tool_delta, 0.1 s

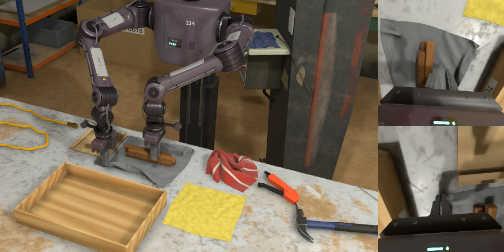R -287 1088 1478, 0 100 0, 37 0 93, 2. L -94 1050 1478, 0 100 -1, -28 -1 -96, 22. Base. Camera 1114, 2 53 85, 100 -3 0

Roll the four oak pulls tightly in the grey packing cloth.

R500500500500500500502 L529536505500500496498
